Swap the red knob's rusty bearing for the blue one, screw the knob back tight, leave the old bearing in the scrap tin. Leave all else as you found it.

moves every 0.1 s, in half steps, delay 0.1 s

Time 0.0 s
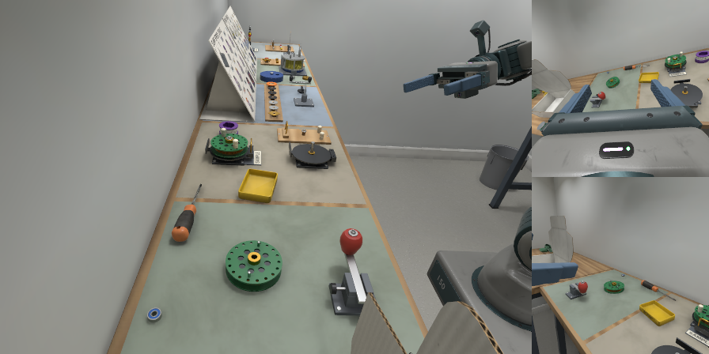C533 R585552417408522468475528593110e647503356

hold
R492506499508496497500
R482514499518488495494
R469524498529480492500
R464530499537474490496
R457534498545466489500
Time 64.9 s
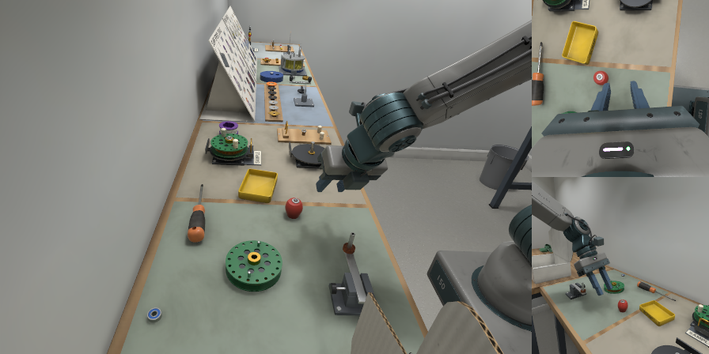C533 R538597387484587547598509517036e624503357

R518508429466512489500
R515506423464512489500
R513506421464510491500
R511504422464508491500
R507502426467506493500
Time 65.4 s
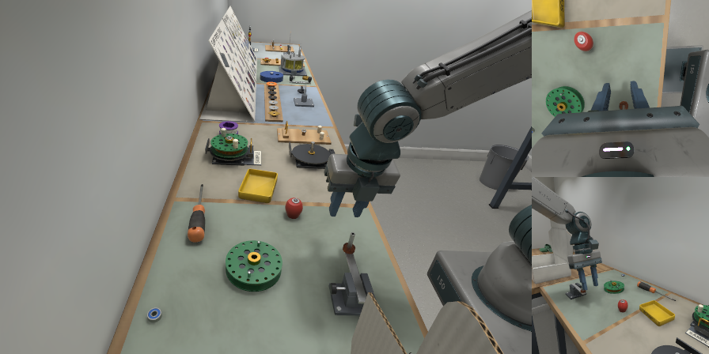C533 R542599369496598520600503504036e623503357

R503510441473502496500
R503522463484502498500
R502524484492500499500
R501514496496500499500
R500504500
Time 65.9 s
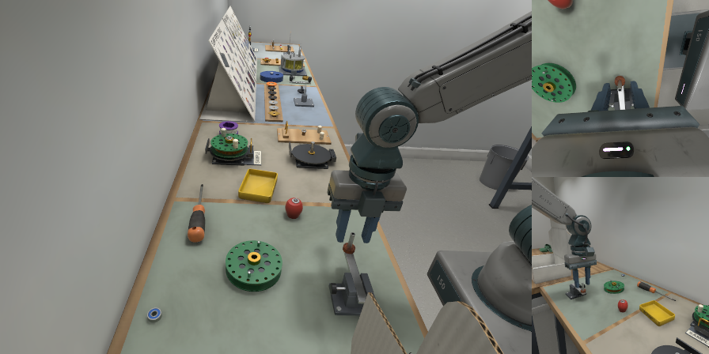C533 R543602356499600500600501501036e621504357

hold
hold
R498514502
R498526502
R500530502
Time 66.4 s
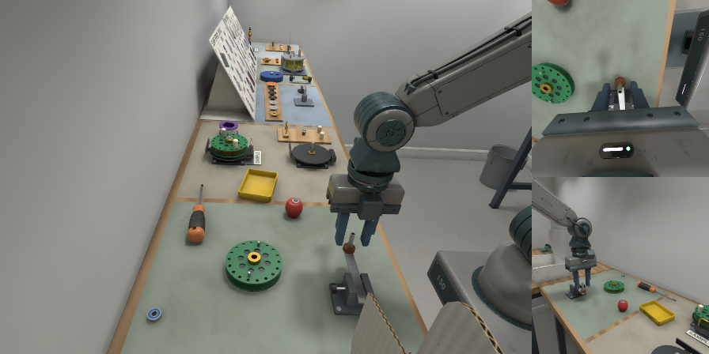C533 R543605356500600500600500501036e620504357

R502524500
R502514500
hold
hold
R500500500500500500474
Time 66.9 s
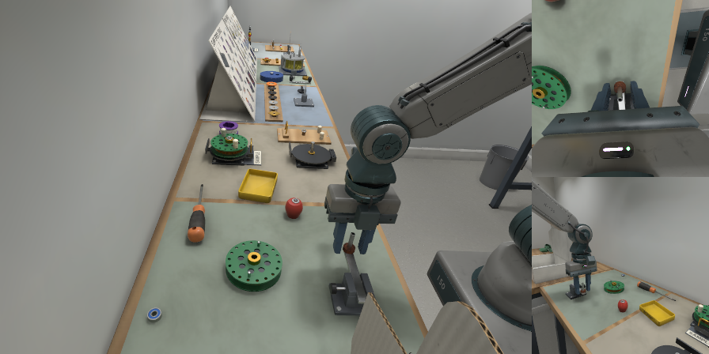C533 R543609356500600500600500501036e618504357

hold
hold
hold
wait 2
R500498500500546500500
R500496500502592500500
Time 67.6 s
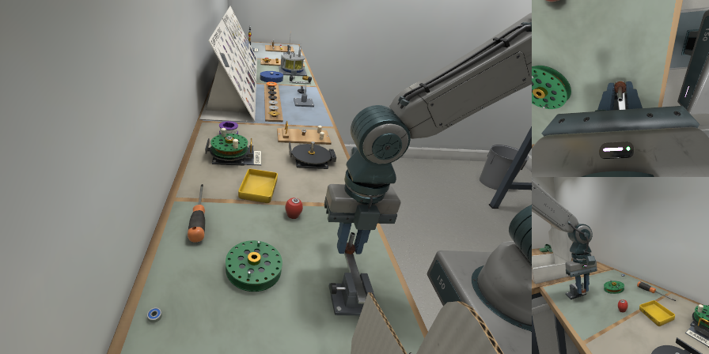C533 R543609356500600500600500500021e618504357

R500494500502618500500
R500492500500620500500
R500492502500620500500
R500490500500618500500
R500490500502618500500
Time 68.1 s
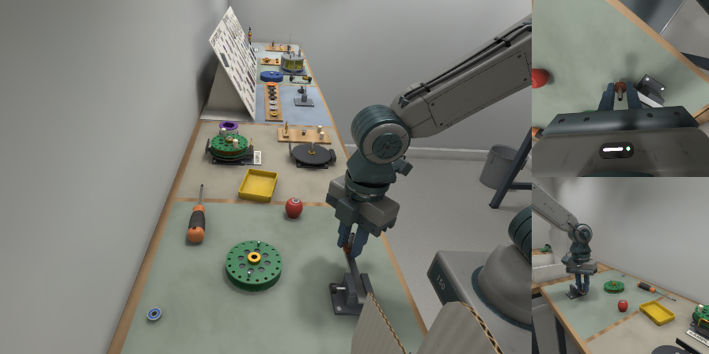C533 R543609356500600500553500415021e618504356

R502488500500604500500
R502488500500528500500
R502490500498442500500
R502488500500392500500
R502488500500380500500
